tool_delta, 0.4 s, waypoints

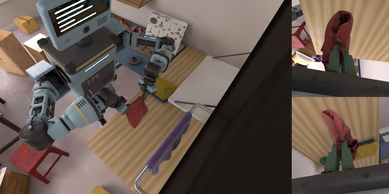R -144 796 486, 28 93 23, -65 1 76, 7. L -44 813 573, -29 93 -24, 66 1 -75, 6. Base. Camera 1854, -3 81 58, 100 4 0

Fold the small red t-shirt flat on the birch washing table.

R500500500500500500501 L500500500500500500494 B500506516
